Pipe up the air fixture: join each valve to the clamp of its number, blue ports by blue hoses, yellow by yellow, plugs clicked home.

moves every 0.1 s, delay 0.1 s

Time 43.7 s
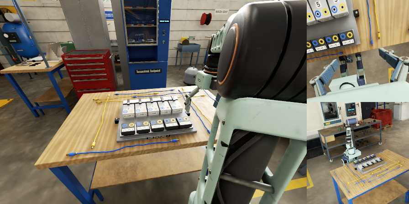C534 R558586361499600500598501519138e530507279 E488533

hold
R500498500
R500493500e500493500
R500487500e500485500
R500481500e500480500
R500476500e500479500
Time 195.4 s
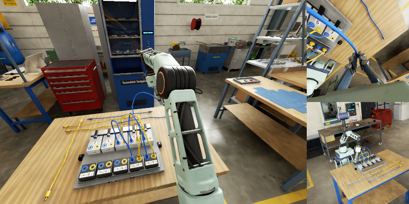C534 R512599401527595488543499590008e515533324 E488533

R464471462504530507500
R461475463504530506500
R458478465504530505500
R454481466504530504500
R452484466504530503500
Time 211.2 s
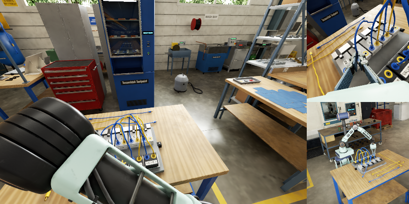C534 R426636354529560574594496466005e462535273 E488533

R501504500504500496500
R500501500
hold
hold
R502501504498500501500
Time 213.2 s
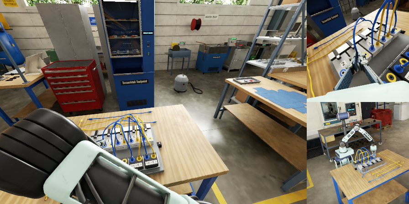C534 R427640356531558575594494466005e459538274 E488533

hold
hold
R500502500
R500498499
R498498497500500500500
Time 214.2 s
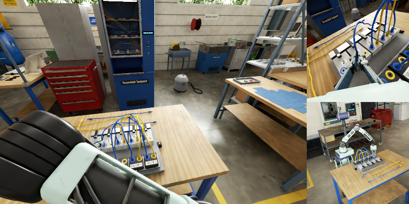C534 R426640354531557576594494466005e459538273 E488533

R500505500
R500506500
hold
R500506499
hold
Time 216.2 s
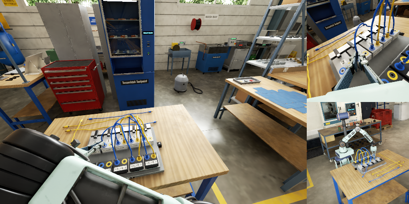C534 R426642354533549581594493465005e454543270 E488533

R500507500
R500509500
R500510500
R500511501
R500512500
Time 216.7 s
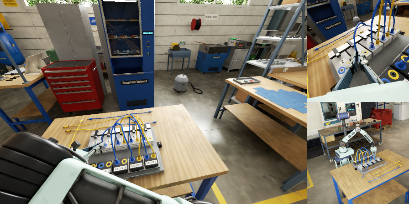C534 R426645354534548581593493465005e452545270 E488533

hold
R500509500
hold
hold
R500504500
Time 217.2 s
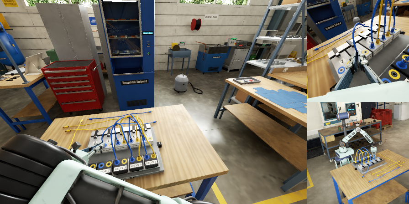C534 R426645355534547582593494465005e452546270 E488533

R500500499
R500497500
R500497500
R500497499
hold
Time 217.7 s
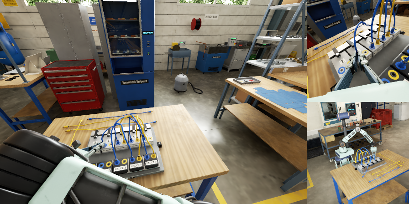C534 R426644354533549580594493465005e454544270 E488533

hold
hold
hold
hold
hold
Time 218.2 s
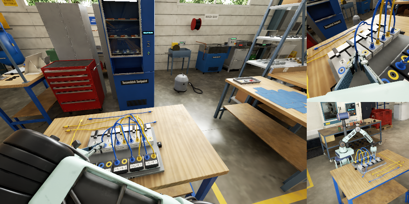C534 R426644354533549580594493465005e454544270 E488533

hold
R499499499501500500516
R499500499
hold
hold
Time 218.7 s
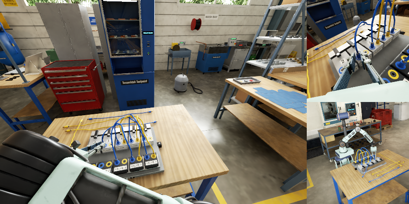C534 R426644354533549581594494465021e454544270 E488533

hold
hold
hold
R498497493500500501500
R494492484
R488485473500500502500
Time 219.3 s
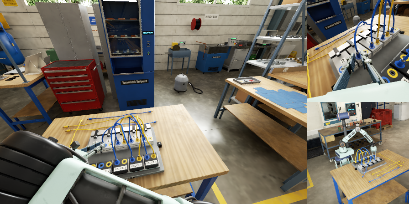C534 R425642351533549581594494465021e454543268 E488533

R484479469498500504500
R482472485490499507500
R482466507481497509523
R487466526476494509500
R491468535473490508500
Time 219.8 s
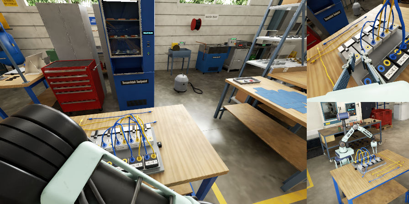C534 R416627348521570568596499471029e468529273 E488533

R499474539473487506500
R507480542475485505500
R515487541477481503500
R522492540478478501500
R529498538480477499500
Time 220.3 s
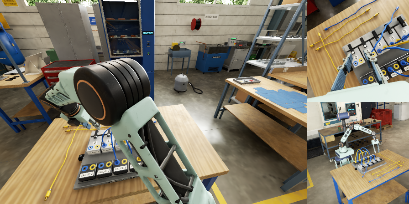C534 R419617367502594535600499498044e484523292 E488533

R533503536483475498500
R536507533485474497500
R538509531487473495500
R539512529488472494500
R539513527489472493500
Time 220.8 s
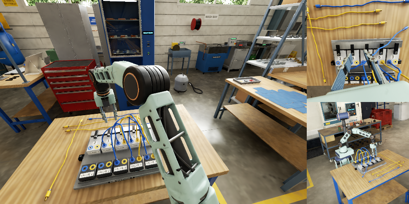C534 R438619385498600505589500545044e495531315 E488533

R540514526491472492500
R539515525492472492500
R539515523493471491500
R538516522494471490500
R537516522495472489500
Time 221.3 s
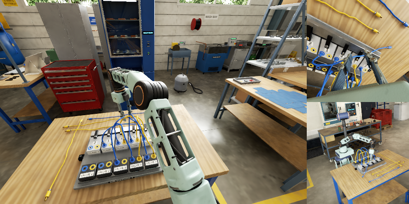C534 R461628400516598490549501587044e497551333 E488533

R536516521496472488500
R534515520498472488500
R532515519499472488500
R532515519500472487500
R530517518501472486500e505493498
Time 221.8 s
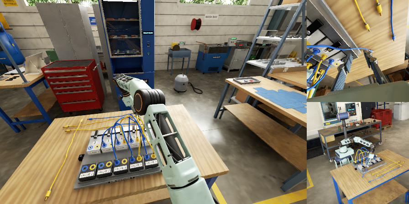C534 R480637411540592500498500600044e496558336 E488533

R529517517503473486500
R527518517504473487500
R525521516505475488500
R521524513505478489500
R513521508503486493500
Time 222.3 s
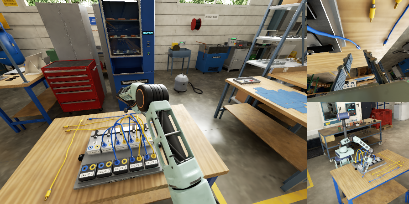C534 R495648419554579529452500588044e498552333 E488533

R506516504502493497500
R502509501
R500503500
R500501500
R500501500500500500500
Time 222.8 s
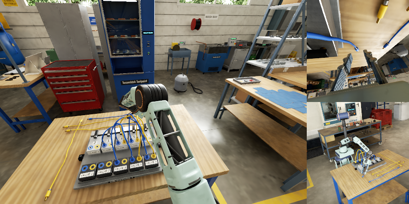C534 R497652420554577534447500585044e498552334 E488533

hold
hold
R501506499500497501492
R503513498500495501482
R504516498500494500500
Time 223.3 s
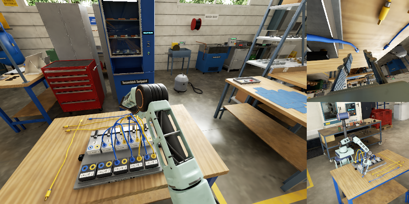C534 R497655420552577536444500583038e498551333 E488533

R503517499499494500500
R501514499499496501500
R500509500500499501485
R500504500
R500502501
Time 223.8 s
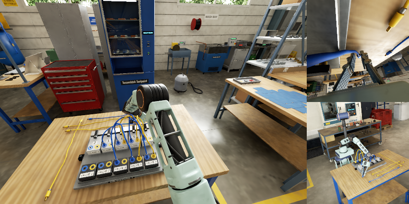C534 R498661419550578538439500579015e499552334 E488533

R503501502
R504501503
R503500503
hold
hold
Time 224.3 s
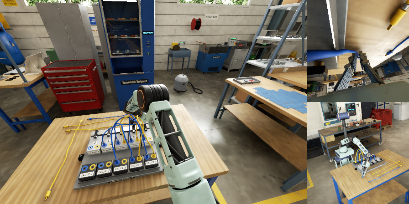C534 R499662420550578538439500579011e499553335 E488533

R500501499500500500489
hold
R501500500
hold
hold
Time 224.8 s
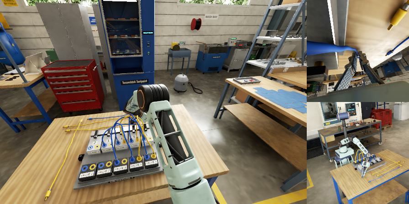C534 R500662420550578538439500579009e499553335 E488533

hold
R499491500
R497480499499502501500
R489467492498510504500
R480459484496520506500
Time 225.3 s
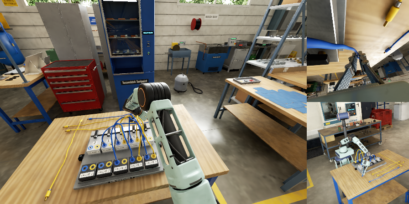C534 R498654419550580534444499583009e500549333 E488533

R472456478495526509500
R470460475495528511500
R469463474496529511500
R468465473497530511500
R468467472499529511500
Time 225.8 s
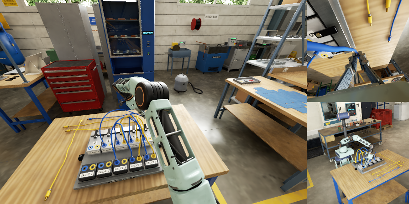C534 R481632406543590504492499600009e498549332 E488533

R468467471500530511500
R468468470501530510500
R466471470502530510500
R464471468503530510500
R464471466504529509500
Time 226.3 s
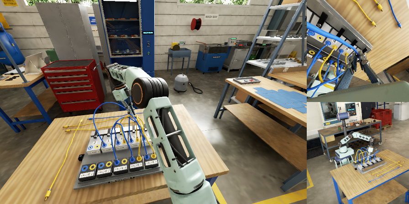C534 R463615390522597489547499588009e497541326 E488533

R463472465504529508500
R461474464505530507500
R460477463506530506500
R460479461507530506500
R461483461508530505500e501477468
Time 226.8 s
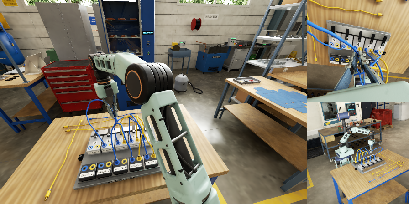C534 R442601370504600493587499550009e497526310 E488533

R463486462508530504500
R464491462509529504500
R465495461511528503500
R469501462512528501500
R472507464514528500500
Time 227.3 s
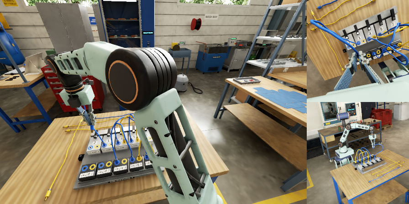C534 R422597349501599512600499497009e494518292 E488533

R476515466515527499500
R479520467516527497500
R483526470516526494500
R486532472516525492500
R489538474517524491500
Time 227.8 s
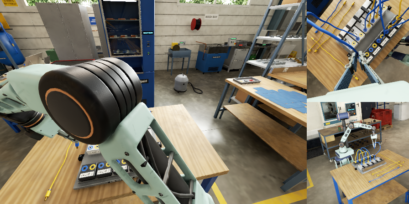C534 R413608333519592534589499454009e482521282 E488533

R492543477517524489500
R497546483514520489500
R501545489511516491500
R503533495506509495500
R503521499502503498500
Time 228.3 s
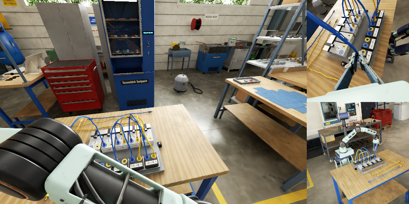C534 R411631324550575544566500425009e455543275 E488533

R502509501
R501504501
hold
R500500500500500500500
hold
hold
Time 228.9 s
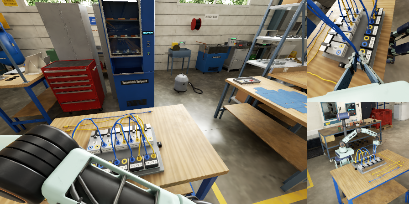C534 R411635324551574544565500424009e453547275 E488533

R501504501502500498500
R501508502504500497500
R500508501504500498500
R500506500
R501504500500500500500
